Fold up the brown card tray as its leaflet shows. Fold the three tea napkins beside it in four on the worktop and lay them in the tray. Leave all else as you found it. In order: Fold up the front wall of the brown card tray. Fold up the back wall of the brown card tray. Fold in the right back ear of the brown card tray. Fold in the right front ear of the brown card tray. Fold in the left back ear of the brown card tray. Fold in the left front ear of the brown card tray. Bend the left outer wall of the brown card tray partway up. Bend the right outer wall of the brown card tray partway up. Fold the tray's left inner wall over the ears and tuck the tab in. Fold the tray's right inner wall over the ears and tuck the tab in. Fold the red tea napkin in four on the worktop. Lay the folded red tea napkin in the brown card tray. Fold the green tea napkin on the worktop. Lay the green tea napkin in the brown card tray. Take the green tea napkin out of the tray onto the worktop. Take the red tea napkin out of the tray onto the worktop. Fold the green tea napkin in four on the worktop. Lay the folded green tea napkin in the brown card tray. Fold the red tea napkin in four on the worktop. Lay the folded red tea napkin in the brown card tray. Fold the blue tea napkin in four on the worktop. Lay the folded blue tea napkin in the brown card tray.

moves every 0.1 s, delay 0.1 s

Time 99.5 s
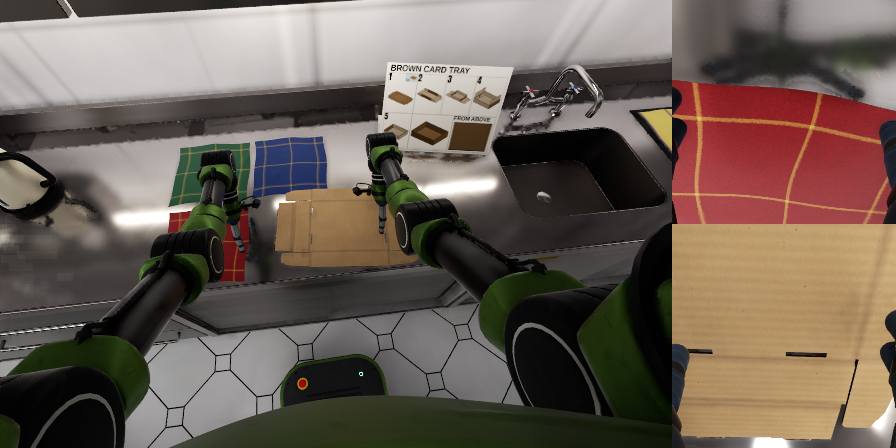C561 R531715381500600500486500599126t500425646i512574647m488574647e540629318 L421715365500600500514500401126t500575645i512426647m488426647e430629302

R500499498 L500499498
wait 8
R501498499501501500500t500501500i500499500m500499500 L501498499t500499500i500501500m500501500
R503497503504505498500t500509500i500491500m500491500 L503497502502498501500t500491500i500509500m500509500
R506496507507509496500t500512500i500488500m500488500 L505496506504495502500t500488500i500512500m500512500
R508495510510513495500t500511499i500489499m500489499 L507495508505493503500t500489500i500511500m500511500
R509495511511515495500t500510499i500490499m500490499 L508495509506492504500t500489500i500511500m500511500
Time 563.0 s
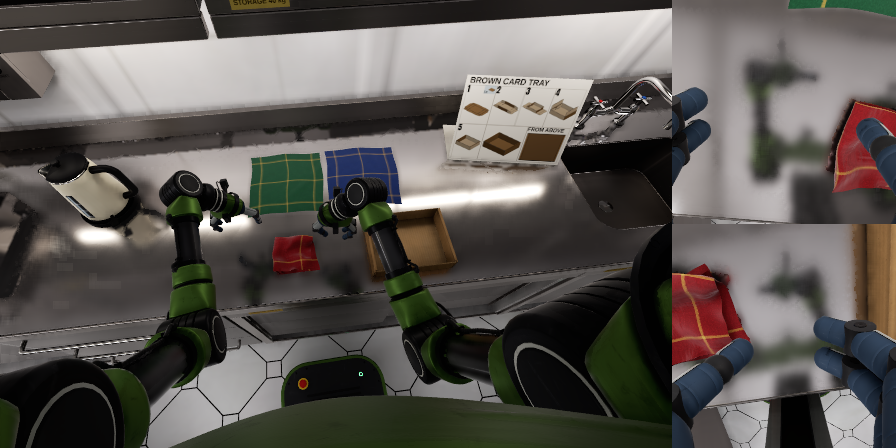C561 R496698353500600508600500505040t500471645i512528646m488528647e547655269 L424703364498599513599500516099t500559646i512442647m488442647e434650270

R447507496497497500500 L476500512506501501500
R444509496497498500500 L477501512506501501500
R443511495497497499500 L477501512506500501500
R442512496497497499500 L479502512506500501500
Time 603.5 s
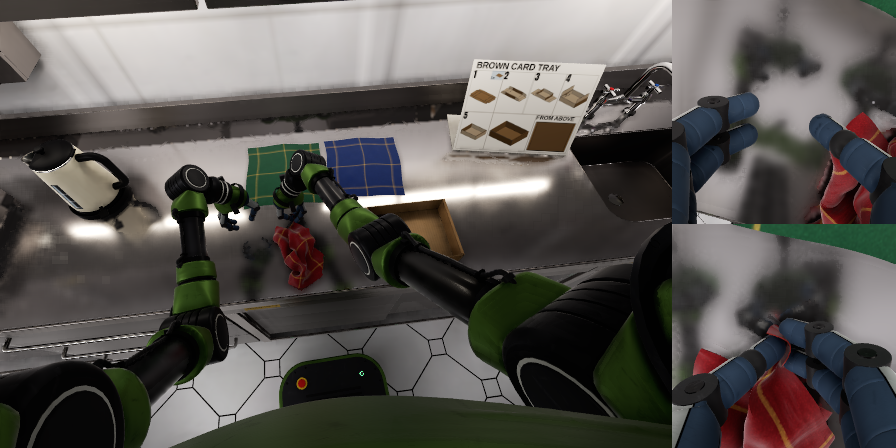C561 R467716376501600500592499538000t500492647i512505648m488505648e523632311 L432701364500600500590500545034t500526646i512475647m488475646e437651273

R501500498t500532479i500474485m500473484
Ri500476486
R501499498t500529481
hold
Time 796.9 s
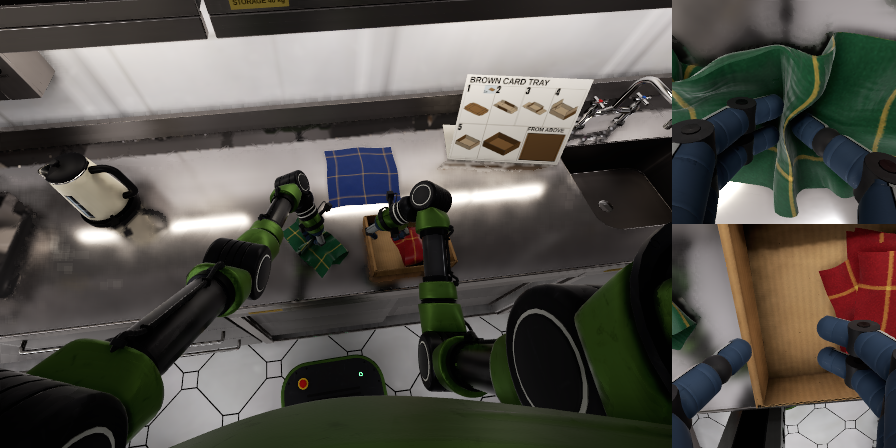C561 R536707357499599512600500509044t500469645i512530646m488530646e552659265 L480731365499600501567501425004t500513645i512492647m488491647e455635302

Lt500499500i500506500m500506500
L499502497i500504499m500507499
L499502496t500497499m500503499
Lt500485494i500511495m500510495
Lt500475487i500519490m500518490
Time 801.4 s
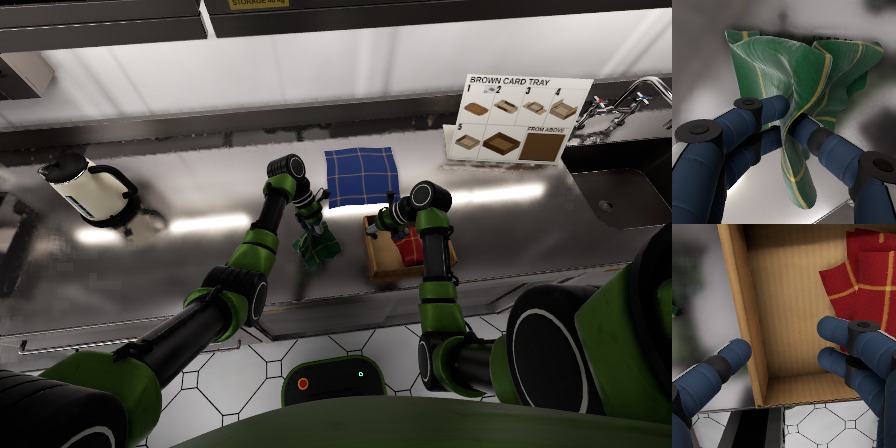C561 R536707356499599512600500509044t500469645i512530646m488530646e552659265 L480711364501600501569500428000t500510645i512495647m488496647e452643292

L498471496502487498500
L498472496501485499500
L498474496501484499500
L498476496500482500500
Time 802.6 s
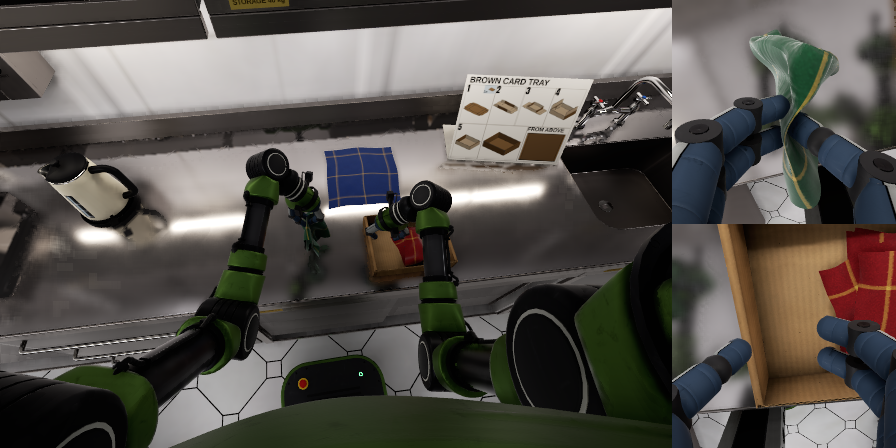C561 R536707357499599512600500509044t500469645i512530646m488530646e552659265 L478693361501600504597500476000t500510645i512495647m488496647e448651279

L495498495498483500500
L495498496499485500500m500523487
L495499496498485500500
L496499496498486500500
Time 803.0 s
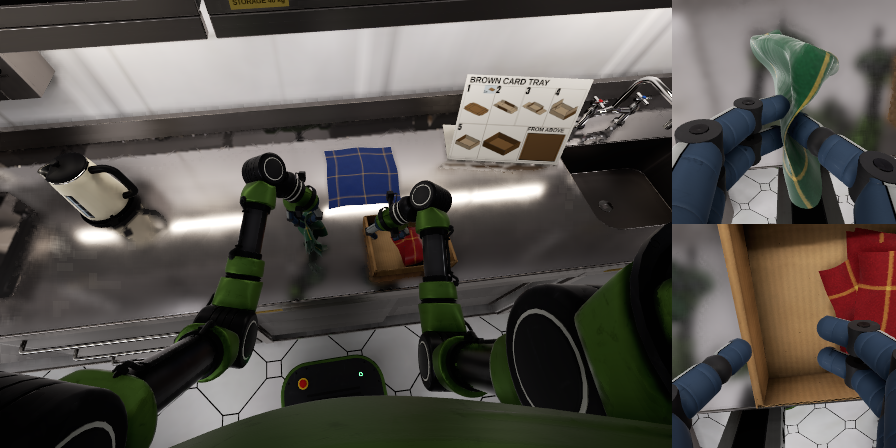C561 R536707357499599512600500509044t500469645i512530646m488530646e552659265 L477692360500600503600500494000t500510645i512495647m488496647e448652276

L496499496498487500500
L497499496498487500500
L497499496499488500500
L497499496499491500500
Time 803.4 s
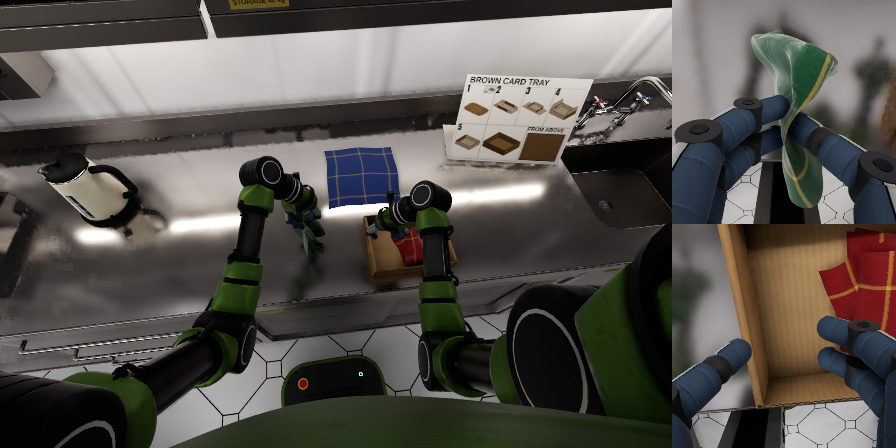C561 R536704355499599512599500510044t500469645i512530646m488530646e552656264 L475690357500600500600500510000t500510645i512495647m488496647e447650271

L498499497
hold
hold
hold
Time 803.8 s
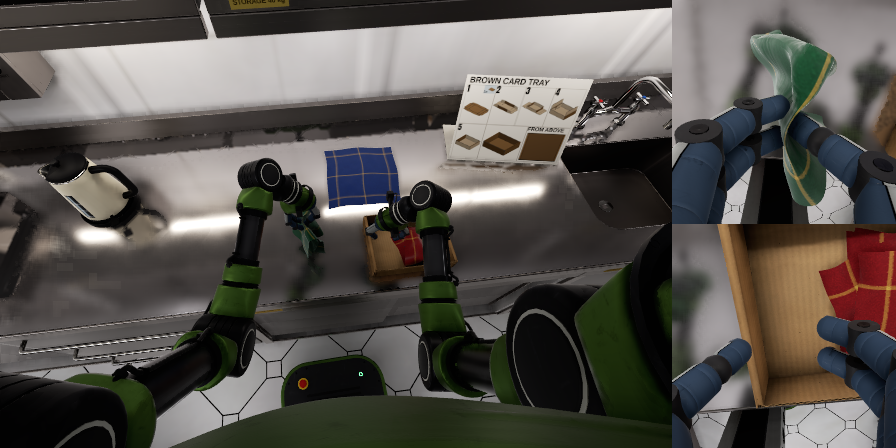C561 R535704355499599512599500510044t500469645i512530646m488530646e552656264 L475690356500600500599500516000t500510645i512495647m488496647e447651269

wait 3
L502500499501500497500
L505501500501500493500
L508503501502500489500
L510504501502500486500
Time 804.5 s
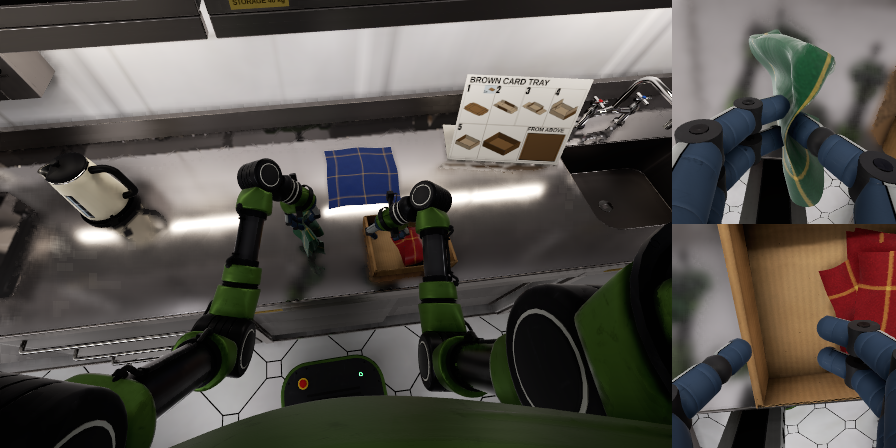C561 R536707357499599512600500509044t500469645i512530646m488530646e552659265 L476692359502600500599498514000t500510645i512495647m488496647e447654272

L512505501503500484500
L513505501503500482500
L513505501503500482500
L512505502503500482500
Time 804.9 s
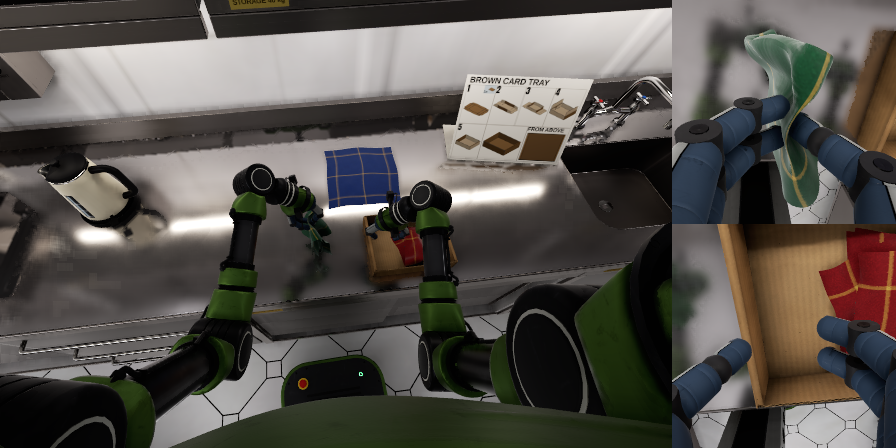C561 R535705355499599512599500510044t500469645i512530646m488530646e552656264 L479691357518598503597482515000t500510645i512495647m488496647e446652267

L511505502502500484500
L509504501502500487500
L506502500502499491500
hold
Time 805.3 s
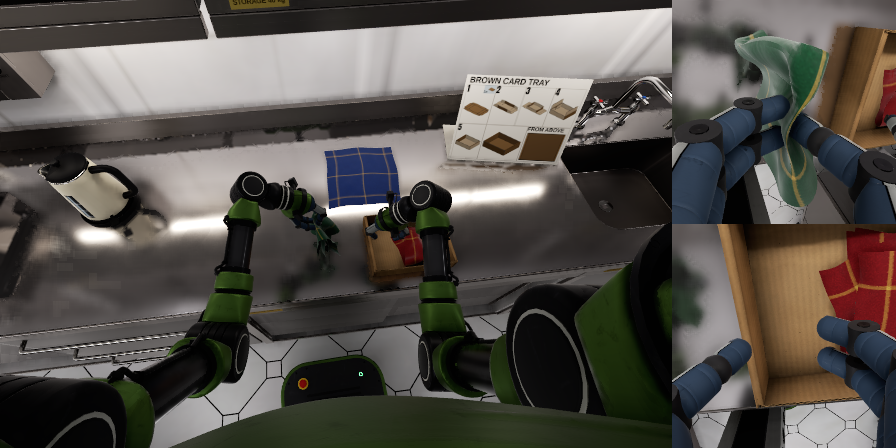C561 R536704355499599512599500510044t500469645i512530646m488530646e552656264 L483693358535594505592465514000t500510645i512495647m488496647e444652266

hold
hold
hold
hold
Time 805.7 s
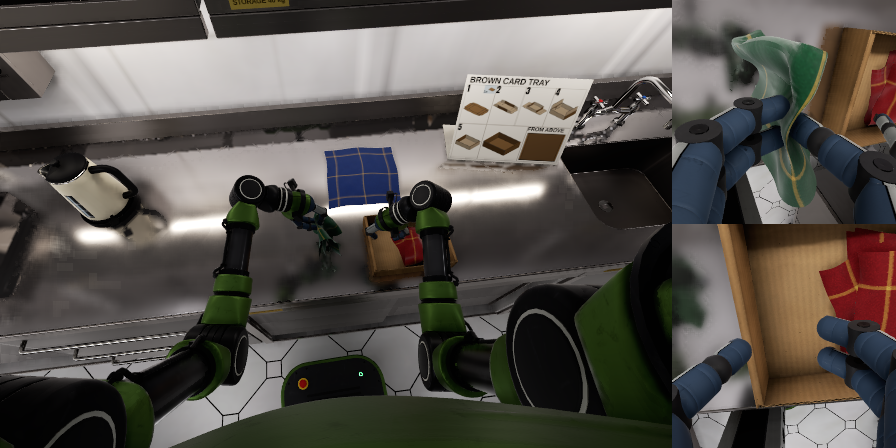C561 R536704355499599512599500510044t500469645i512530646m488530646e552656264 L484693358539592507591461515000t500510645i512495647m488496647e444652265

hold
L501500499
L501501499500501500500
hold
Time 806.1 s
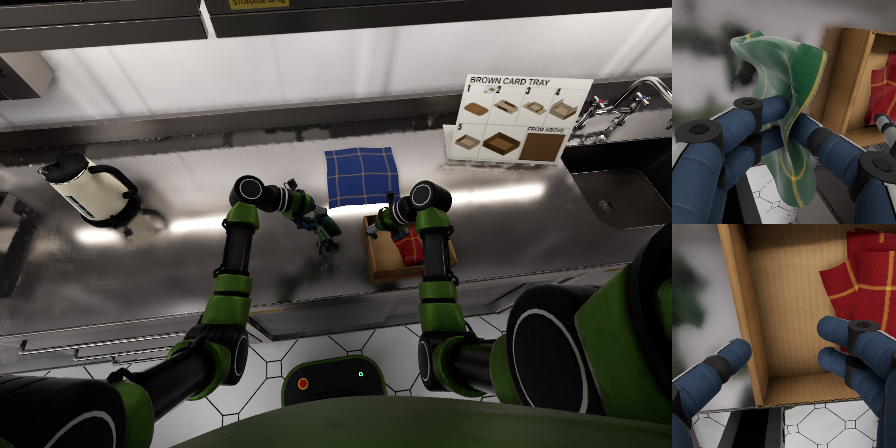C561 R536705355499599512599500510044t500469645i512530646m488530646e552656264 L484693358539592507591461515000t500510645i512495647m488496647e444652265

hold
L500499499
hold
hold
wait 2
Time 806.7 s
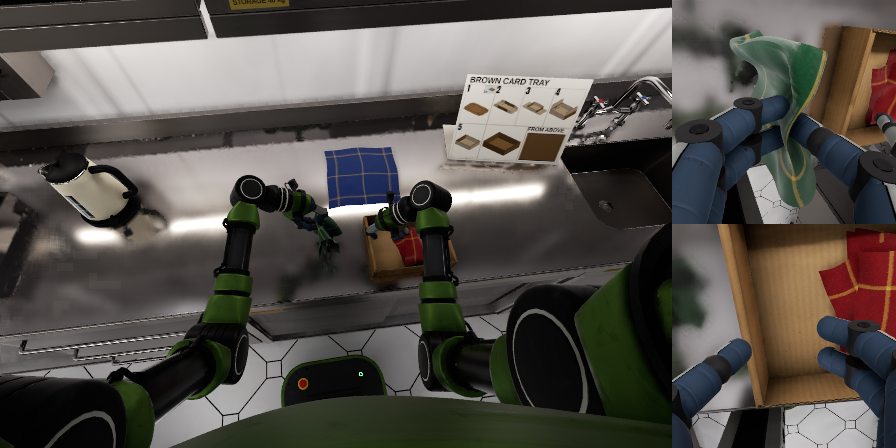C561 R536704355499599512599500510044t500469645i512530646m488530646e552656264 L485693358539592506591461514000t500510645i512495647m488496647e444652266

L497502499
L494506498
L491509497
L490511497500499499500
L489511497
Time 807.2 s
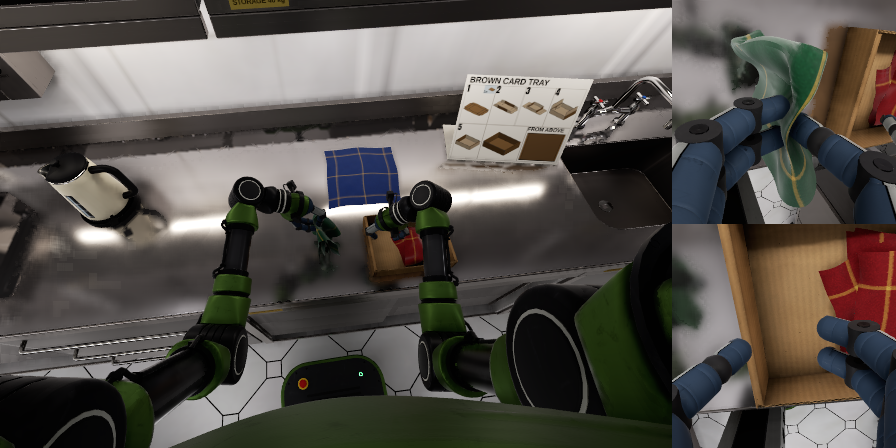C561 R536707357499599512600500509044t500469645i512530646m488530646e552659265 L484698360539592506591460513000t500510645i512495647m488496647e444655268

L488512497
L487512497
L486512497
L485512497
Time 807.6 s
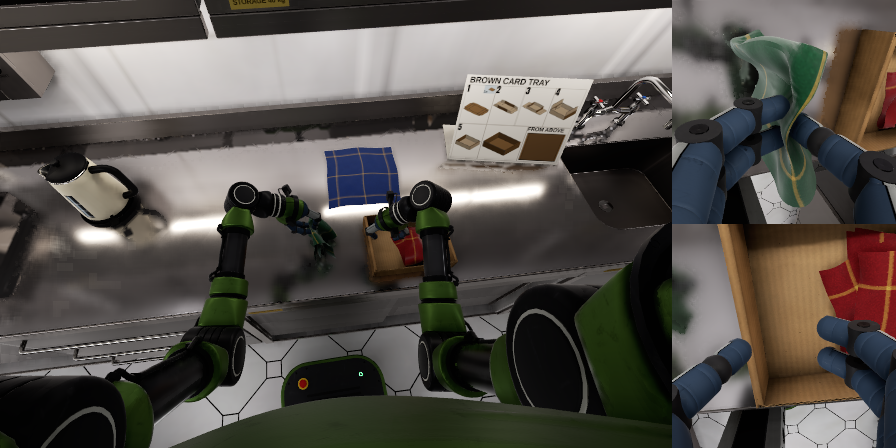C561 R536704355499599512599500510044t500469645i512530646m488530646e552656264 L479699358540592507590460515000t500510645i512495647m488496647e443653265

L483512496
L481512496
L479512495
L478512496499500501500
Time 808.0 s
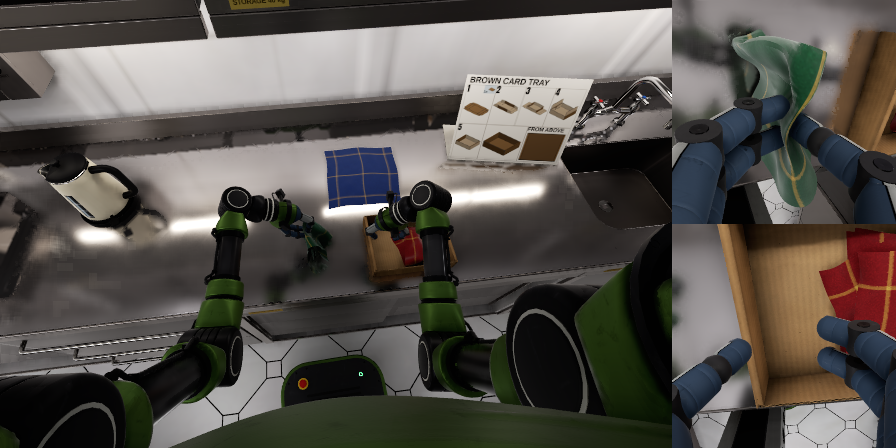C561 R536705355499599512599500510044t500469645i512530646m488530646e552656264 L474703357540592507590460515000t500510645i512495647m488496647e442653264

L477512496
L476513496
L476514495500500502500
L476515495500500503500
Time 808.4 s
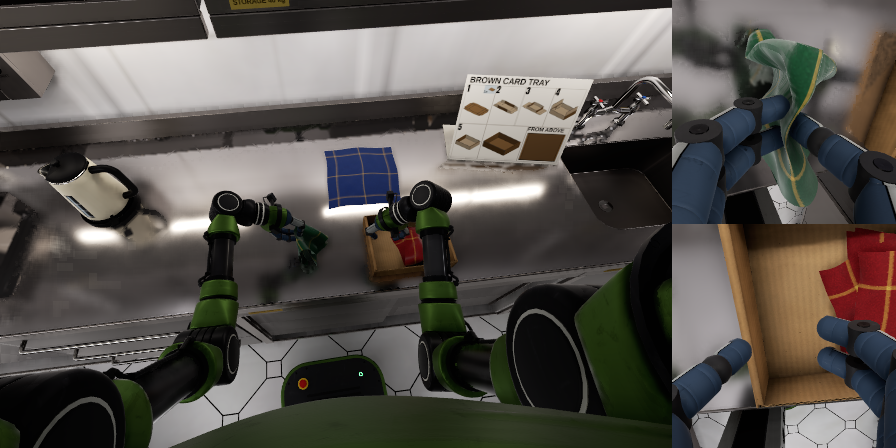C561 R536704355499599512599500510044t500469645i512530646m488530646e552656264 L467707356539592506591460515000t500510645i512495647m488496647e440653264

L477516495500500504500
L478516495499500505500
L479516496499500505500
L480515496499500506500
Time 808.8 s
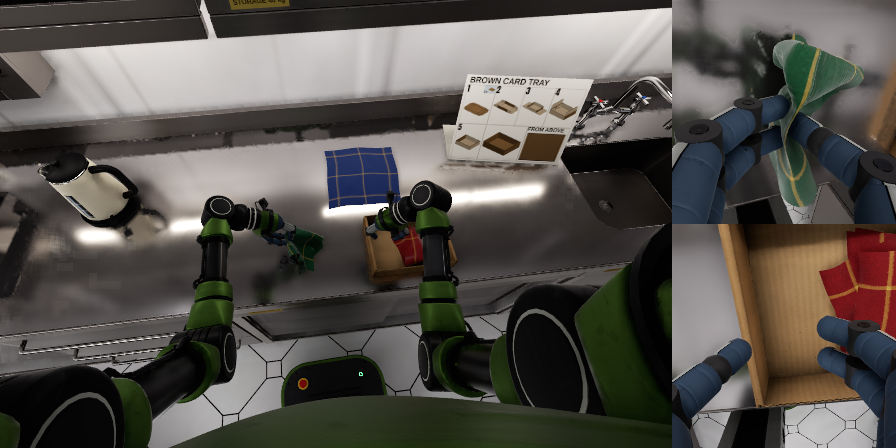C561 R536704355499599512599500510044t500469645i512530646m488530646e553656264 L460712354535593505592464515000t500510645i512495647m488496647e439653264

L480515496499500506500
L481515496499500505500
L482514496500500505500
L483513497500500504500
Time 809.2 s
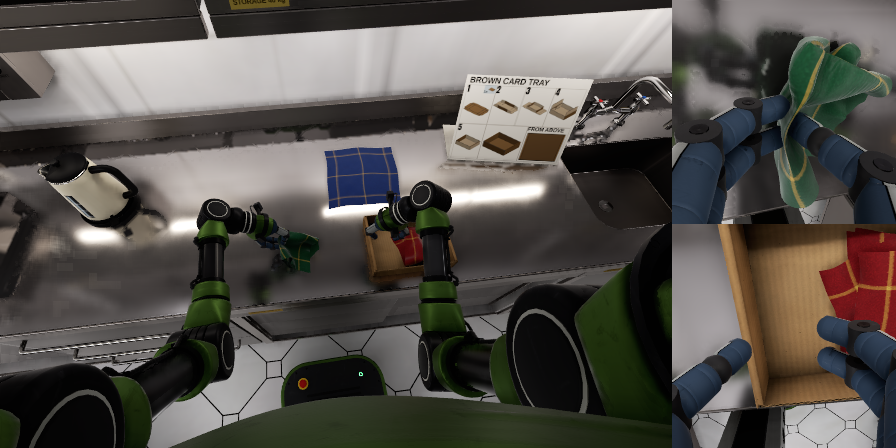C561 R536704355499599512599500510044t500469645i512530646m488530646e553656264 L454717353530595504594470516000t500510645i512495647m488496647e438652265

L484512497500500504500
L485511497499500504500
L487511497499500504500
L488510497499500504500
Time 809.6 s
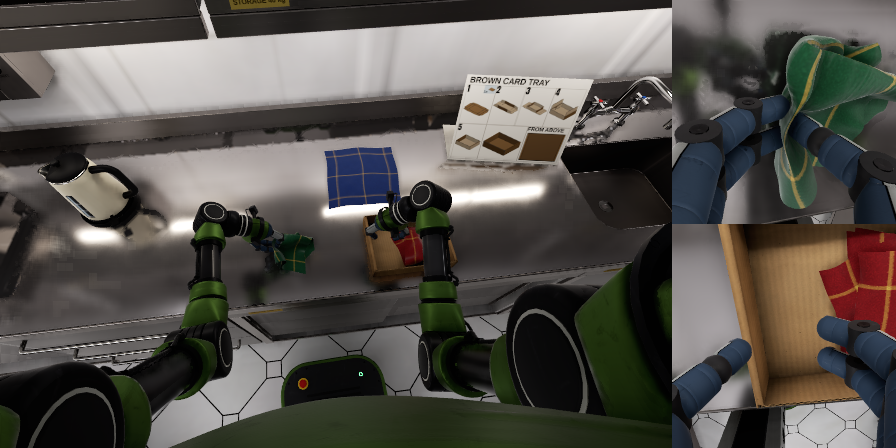C561 R536704355499599512599500510044t500469645i512530646m488530646e553656264 L448721353526596504595474516000t500510645i512495647m488496647e437652266

L488510497500500504500
L489509497500500504500
L490508497
L493506498500500503500
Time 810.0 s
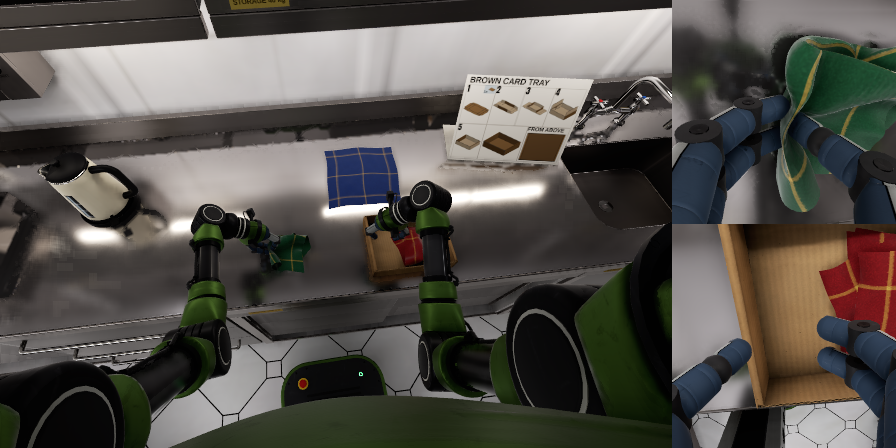C561 R536704355499599512599500510044t500469645i512530646m488530646e553656264 L445725352522597503596478516000t500510645i512495647m488496647e436652266

hold
hold
hold
hold
L499500499t500475485i500521488m500519489
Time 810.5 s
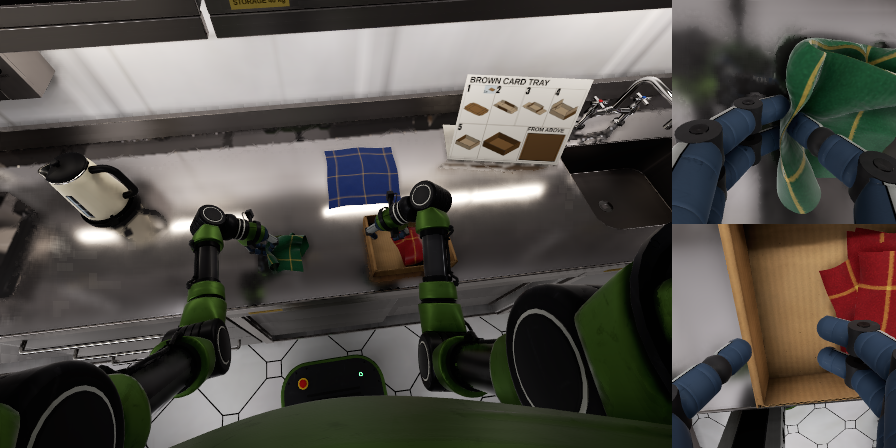C561 R536705355499599512599500510044t500469645i512530646m488530646e553656264 L443726352520598503597480516000t500510645i512495647m488496647e436652266

L497500498t500491494i500504495m500503496
L496500498500500501500t500510499i500485499m500484499
L495500498t500518501i500479500m500478500
L495500498499501502500t500520502i500478501m500477501
L495500499t500511502i500488501m500488501
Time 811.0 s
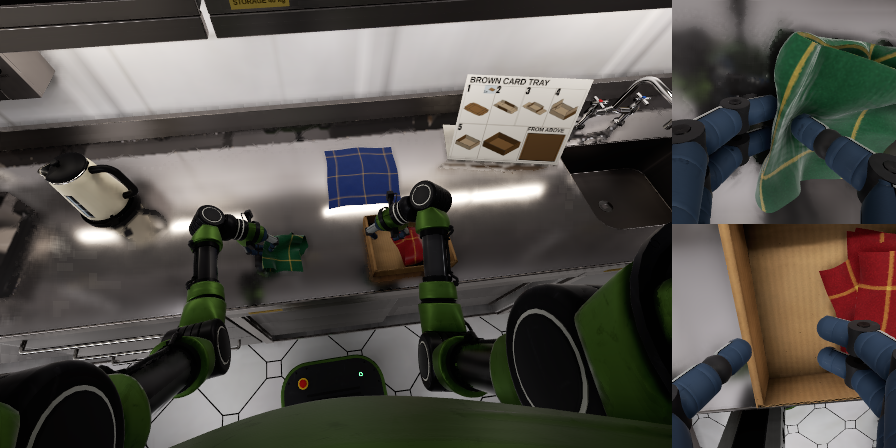C561 R536704355499599512599500510044t500469645i512530646m488530646e553656264 L442726352520598503597480516016t500518644i512484646m488484646e436652266

L495500499500501502500i500496500
L496501498500500502500
L496501498
L496501498500500502500m500501500
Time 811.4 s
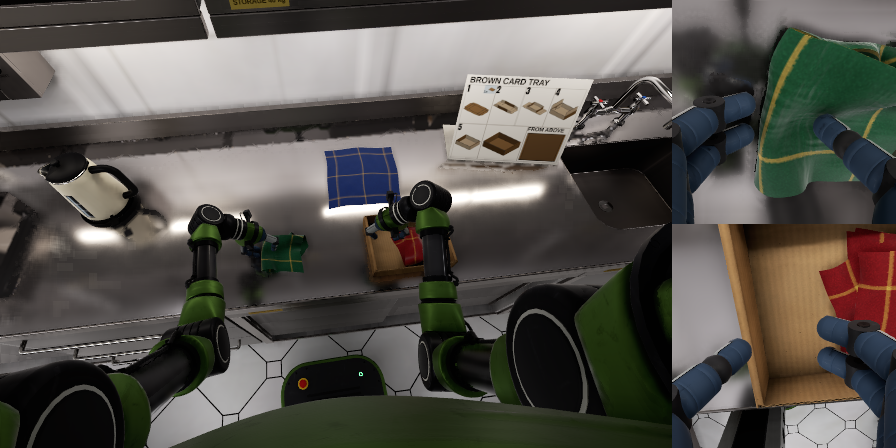C561 R536704355499599512599500510044t500469645i512530646m488530646e553656264 L441726352518598503597482515039t500529646i512473646m488472646e436652267

L495500498
L495500498
L496500499500500501500
L498500499
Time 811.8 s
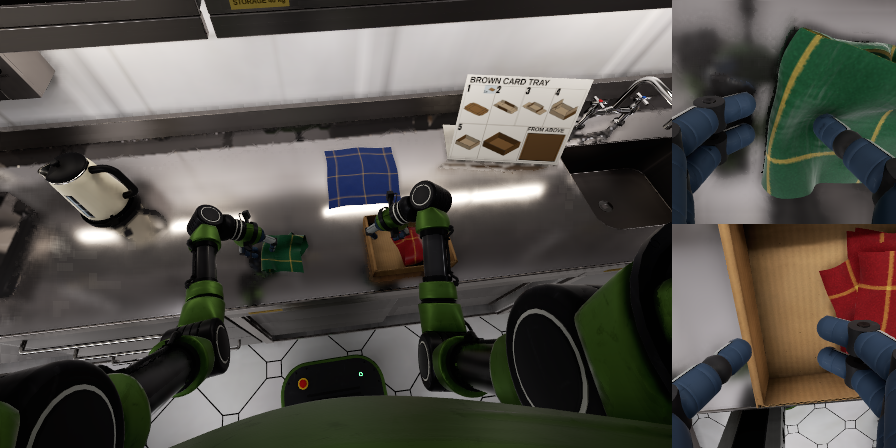C561 R536704355499599512599500510044t500469645i512530646m488530646e553656264 L439727351516599503598484515039t500529646i512473646m488473646e435652267

hold
hold
L500494499t500503499i500496500m500496500
L500488499500500501500t500509499i500490500m500490500
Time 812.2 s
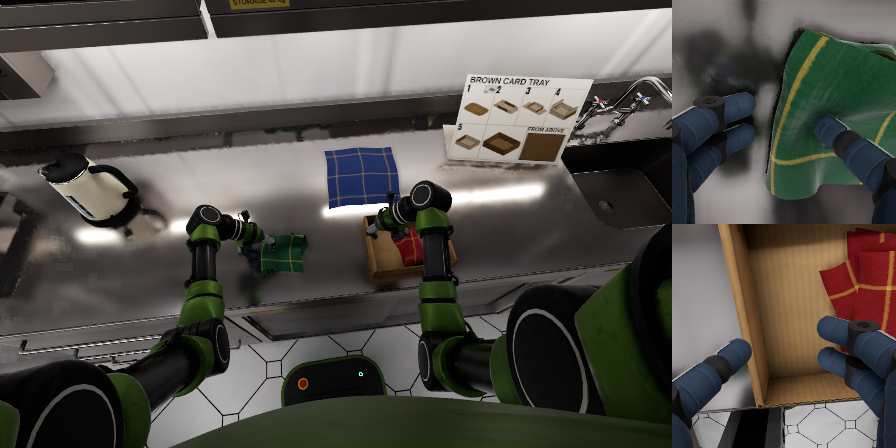C561 R536704355499599512599500510044t500469645i512530646m488530646e553656264 L439727351515599502598484515039t500529646i512473646m488473646e435652267

L500480499t500509500
L500475499t500506500
L501471501500500502500
L501469503499500502500
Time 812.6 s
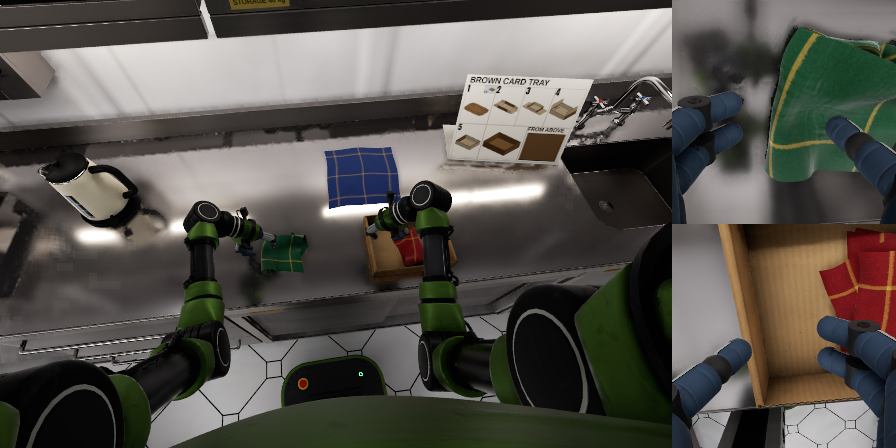C561 R536704355499599512599500510044t500469645i512530646m488530646e553656264 L439721351515599502598485515056t500538645i512464646m488464646e436652265

L502468506499500503500
L502469509
L503472512500500502500
L503477512500500502500
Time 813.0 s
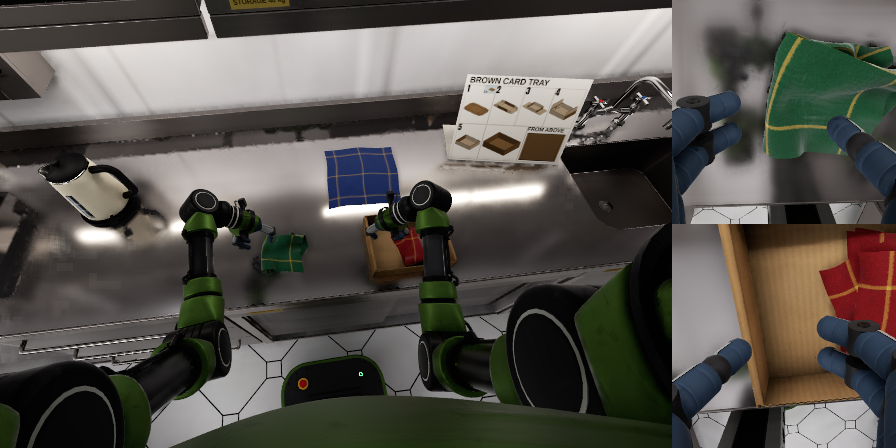C561 R536704355499599512599500510044t500469645i512530646m488530646e553656264 L439712353512599502598488515057t500538645i512463646m488464646e436652266

L502484508
hold
hold
hold
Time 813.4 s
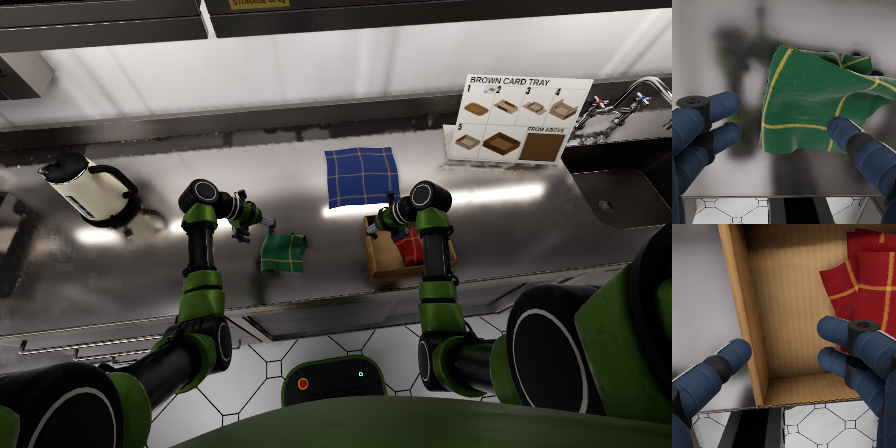C561 R536705355499599512599500510044t500469645i512530646m488530646e553656264 L439707356510599501598490515057t500538645i512463646m488464646e436651268

hold
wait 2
R491499499 L495499500
R482499498 L489499500501499501500
R473499498 L483499501502499502500
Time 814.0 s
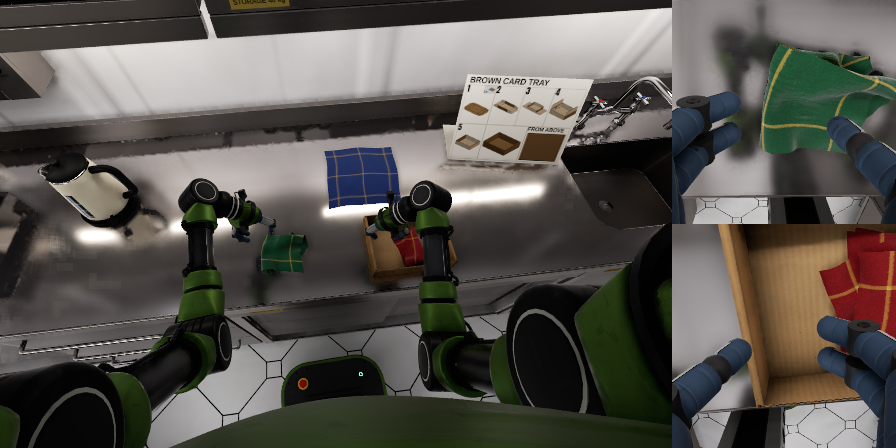C561 R535704355499599512599500510044t500469645i512530646m488530646e553656264 L439707356510599501598490515057t500538645i512463646m488464646e436651268

R468500498499499500500 L479500501
R464500498 L476500501503499502500
R460500498498499500500 L474499501503499502500
R456500497 L472499501503499503500
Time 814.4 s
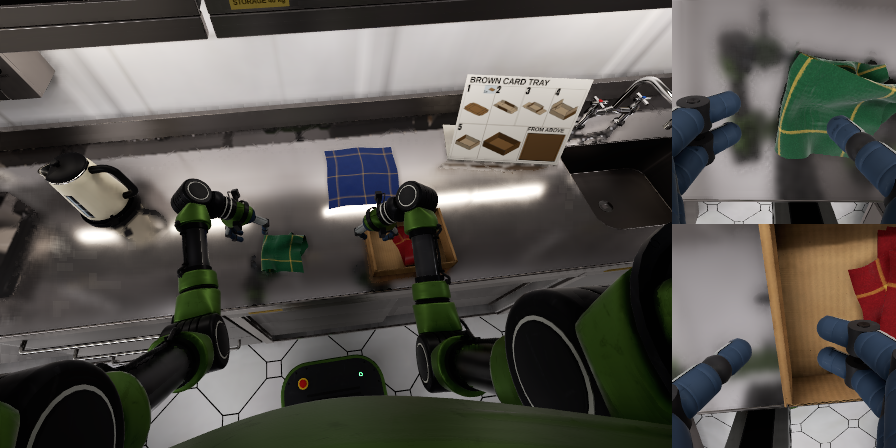C561 R526705355499599511599500511044t500469645i512530646m488530646e552656264 L433707357509600503598491516057t500538645i512463646m488464646e435651269

R452499497498500500500 L470499501503499503500
R449499497498499500500 L467499501504499503500
R446499498498499500500 L465500501504499503500
R445501498497499501500 L464500501504499504500
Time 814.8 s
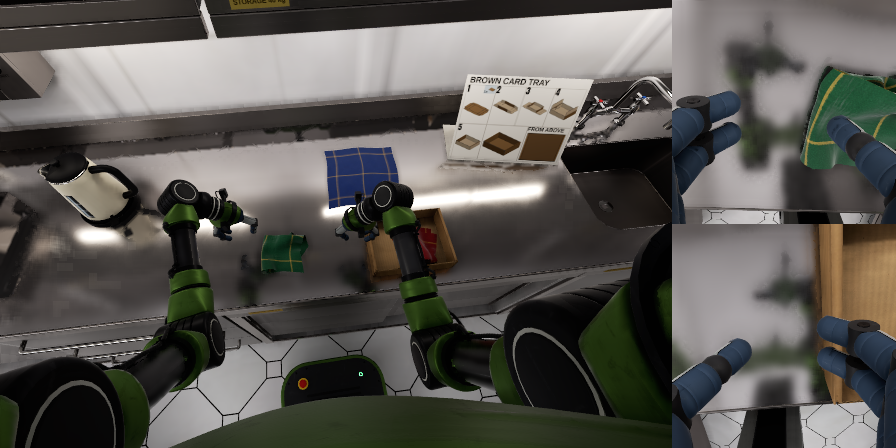C561 R512705354500600509599499511044t500469645i512530646m488530646e550656267 L424707357506600507598493517057t500538645i512463646m488464646e432651269

R444502498 L464500502504499504500
R445504499497499502500 L465499502504499504500
R447505499497499503500 L466499502504499503500
R451506499497499503500 L469499502503499503500
